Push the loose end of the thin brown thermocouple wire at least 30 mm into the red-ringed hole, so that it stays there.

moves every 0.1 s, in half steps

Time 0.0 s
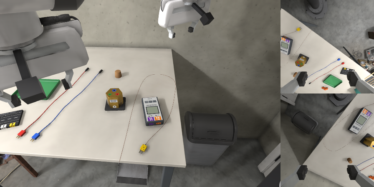C541 R538559399500600500416500446080e620496312 L452554310500600500416500446080e488493196

R500500500500500500460
R493502491500498500460 L497500498
R484504476500496500460 L491500495
R467510454500480500500 L480500486
R451518431500458500460 L470500480
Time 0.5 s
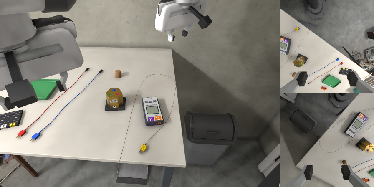C541 R532561392500600500422500437046e620496311 L449554308500600500416500446080e488493195

R439524415500440500467 L460500474
R437526411500432500500 L453500469
R438532414500428500500 L453500469
R438536414500426500500 L458500473
R439538415500428500500 L467500480
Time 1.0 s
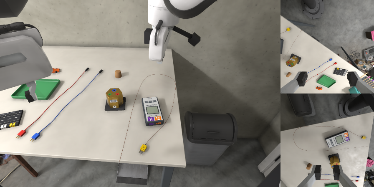C541 R516568370500600500473500404024e617496307 L438554301500600500416500446080e489494192

R441540416500428500500 L479500488
R442544421499428502500 L490500494
R445546425499428502500
R450548428500428500500
R452550432499430502500 L500500500
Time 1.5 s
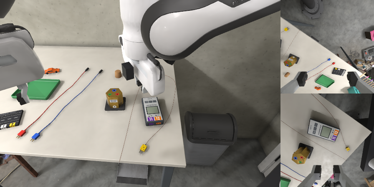C541 R499582347501600500548500413024e609498308 L435554299500600500416500446080e488494192

R455552438499430502500
R459554443500428500500
R464556451499428502500
R469556458499428502500
R476560467499436502500
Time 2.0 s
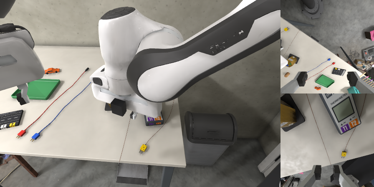C541 R489597333500600500594499465024e600503312 L435554299500600500416500446080e488494192

R481564473500448500500
R490556482502466501500
R495542492
R499524497499500502500
hold
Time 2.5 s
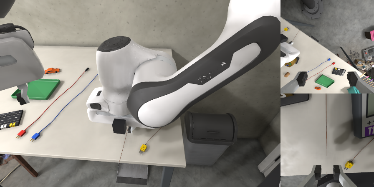C541 R487609329500600500599500485024e594507315 L435554299500600500416500446080e488494192

R499500502
R500498500500500500500
R500500500500500500486
R500506500
R499514502
R499524502
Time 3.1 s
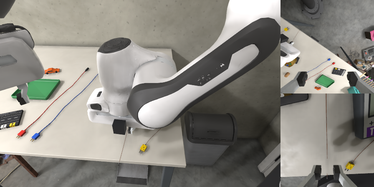C541 R487609329500600500599500485024e594507316 L435554299500600500416500446080e488494192

R499532502
R500530500
R500522500
R500512500
R500508500
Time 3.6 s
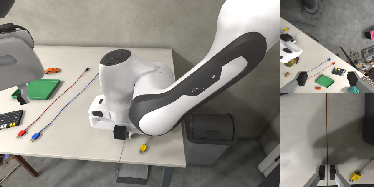C541 R487617330500600500599500485009e591509317 L435554299500600500416500446080e488494192

R500504500
R500504500
R500506500
R500506500
hold
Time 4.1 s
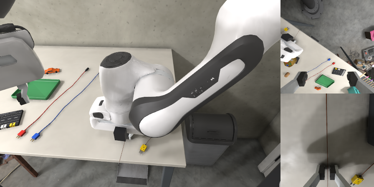C541 R487618330500600500599500485009e590510318 L435554299500600500416500446080e488494192

R500502500
hold
hold
hold
R500500500500500500497
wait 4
R500500500500500500497
R500498500
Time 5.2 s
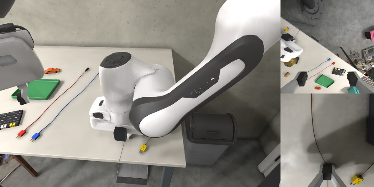C541 R487618330500600500599500485000e590510318 L435554299500600500416500446080e488494192

R500490500
R500482500
R500474500
R500472500
R500480500
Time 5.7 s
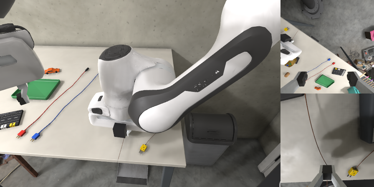C541 R487613330500600500599500485000e592508316 L435554299500600500416500446080e488494192

hold
hold
hold
R500484500
R498466503503500499500
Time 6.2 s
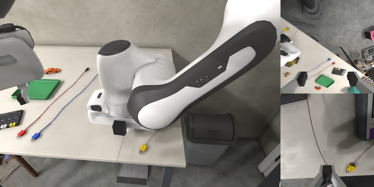C541 R487610330500600500599500485000e593508316 L435554299500600500416500446080e488494192

R496438511512500500500
R496422519523500497500
R495422525536500494500
R493434531550500490500
R491444534557500490500
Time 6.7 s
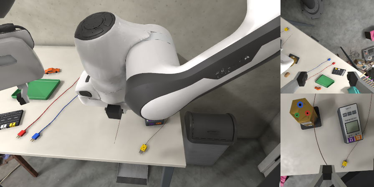C541 R485591336505595531599500485000e596504310 L435554299500600500416500446080e488494192

R491446539559500491500
R490452540558500493500
R489456542558500493500
R489460542559500491500
R488466544557500490500
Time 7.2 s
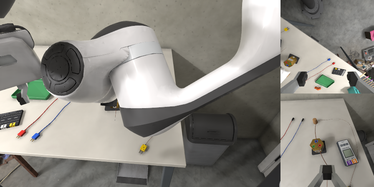C541 R482578348512565575599500485000e592506306 L435554299500600500416500446080e488494192

R487472546557500490500
R487476546559500491500
R487484541559500491500
R488490539559498491500
R488498539555498491500
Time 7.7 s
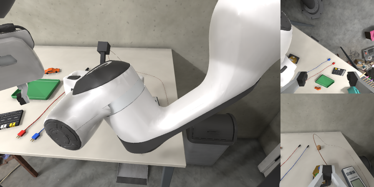C541 R479572360515518597599500485000e582513304 L435554299500600500416500446080e488494192

R489506538546500493500
R490512532528500496500
R494516522513500498500
R497510512
hold
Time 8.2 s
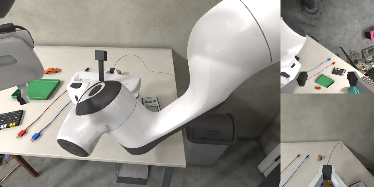C541 R477575366516500599599500484000e575520304 L435554299500600500416500446080e488494192

R499500502501498498500
hold
R500502500
hold
hold
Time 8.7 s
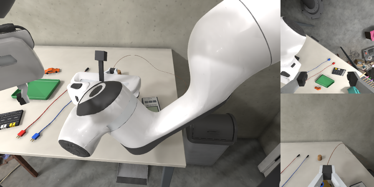C541 R477575366515500599599500485000e575520304 L435554299500600500416500446080e488494192

hold
hold
R500502504
R499506506
R498508508
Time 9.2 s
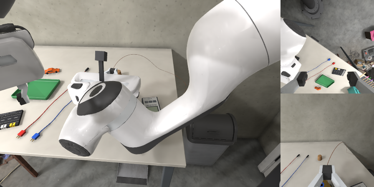C541 R477576367515500599599500485000e575520305 L435554299500600500416500446080e488494192

R496506507
R499506506
R500508504
R501508503
R501506503
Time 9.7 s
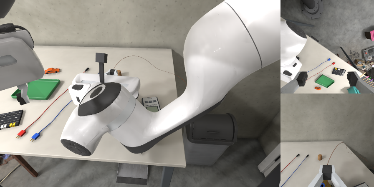C541 R477577368515500599599500485000e574521305 L435554299500600500416500446080e488494192

R502506501
R500508500
R500510500
R500512500
R499514497
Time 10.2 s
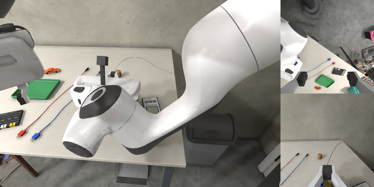C541 R477580368515500599599500485000e573522305 L435554299500600500416500446080e488494192

R499518497
R499520497
R501522498
R501520498
R500516500
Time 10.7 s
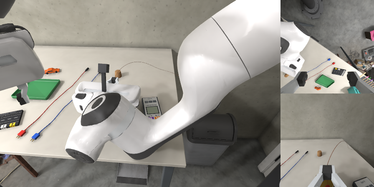C541 R477585368515500599599500485000e572524305 L435554299500600500416500446080e488494192

R500510500
R500506500
R500504500
hold
hold
hold
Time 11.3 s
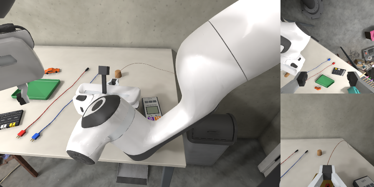C541 R477587368515500599599500485000e571525306 L435554299500600500416500446080e488494192

R501500505487500502500
R502502513474502505500
R506502525458506508500
R508510530444510508500
R509508531436514513500
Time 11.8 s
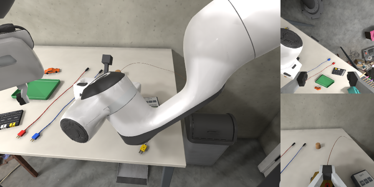C541 R478588372519529594598500481000e576521311 L435554299500600500416500446080e488494192

R509514528435514515500
R511518525436514518500
R512522523438516519500
R511522521439516520500
R510524515445514518500
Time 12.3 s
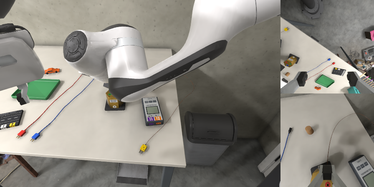C541 R481593378521578559594500467000e582518322 L435554299500600500416500446080e489494192

R507518511459508515500
R504514505473504510500
R502508501487502506500
R502502501496500502530
hold
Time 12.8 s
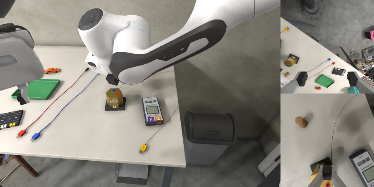C541 R482596380516590540593500463000e585518327 L435554299500600500416500446080e488494192

R500500500
hold
hold
hold
hold
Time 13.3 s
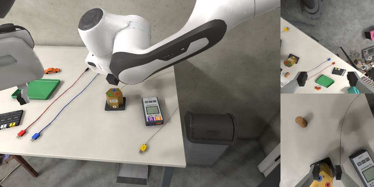C541 R482596380516590540593500463030e585518327 L435554299500600500416500446080e488494192

hold
hold
hold
hold
hold
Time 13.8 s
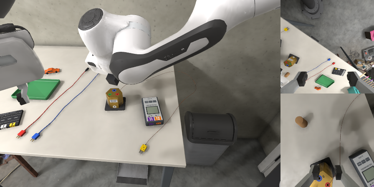C541 R482596380516590540593500463030e585518327 L435554299500600500416500446080e488494192

hold
R499490495
R496476488
R492452481
R490436478
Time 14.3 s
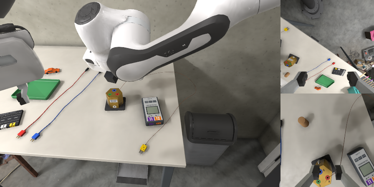C541 R482592378516590540593500463030e586517325 L435554299500600500416500446080e488494192

R491426476
R492428479
R496446488
R497466493
R499486497
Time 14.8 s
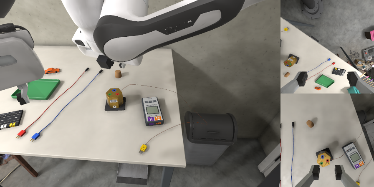C541 R480575373516591540593500463030e587514322 L435554299500600500416500446080e488494192

hold
R500500500
hold
hold
hold
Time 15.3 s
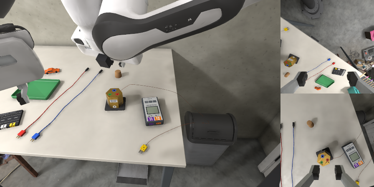C541 R479574373516590540593500463030e587514322 L435554299500600500416500446080e488494192

hold
hold
hold
hold
hold
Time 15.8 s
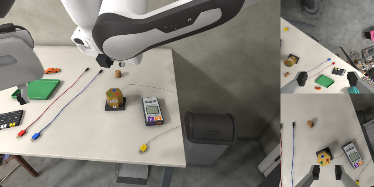C541 R479574373516590540593500463030e587514322 L435554299500600500416500446080e488494192

hold
hold
hold
hold
hold
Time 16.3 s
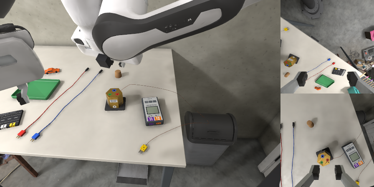C541 R480574373516590540593500463030e587514322 L435554299500600500416500446080e488494192

hold
hold
hold
hold
hold
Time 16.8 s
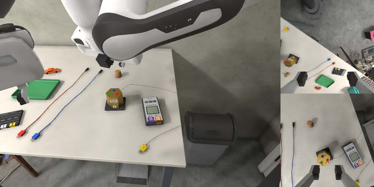C541 R479574373516590540593500463030e587514322 L435554299500600500416500446080e488494192

hold
hold
hold
hold
hold
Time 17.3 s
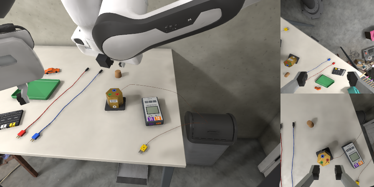C541 R479574373516590540593500463030e587514322 L435554299500600500416500446080e488494192

hold
hold
hold
hold
hold
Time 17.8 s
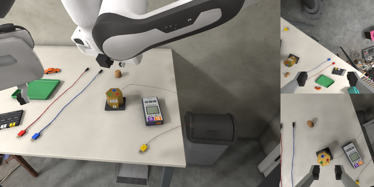C541 R479574373516590540593500463030e587514322 L435554299500600500416500446080e488494192

done
